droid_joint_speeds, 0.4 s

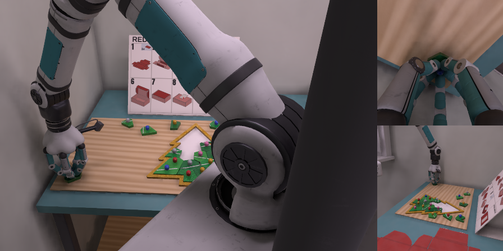R joints -1 44 100 0 36 -103, 605 13 815, 0 0 -100, -24 97 0, 11, tips 0 -13 147, 12 -4 147, 8 11 147, -8 11 147, -13 -4 147. Torso joints 678. Base. Camera -73 354 1412, 51 -67 -55, -80 -60 0

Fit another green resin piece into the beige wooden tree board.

[0.00, -0.11, 0.03, 0.00, 0.08, 0.02, 1.00, 0.000, 0.002, -0.001, -0.003, 0.001, -0.002, -0.001, -0.002, -0.002, 0.000, 0.000, 0.000, 0.003, 0.001, -0.001, 0.000, 0.000, 0.000, 0.000]
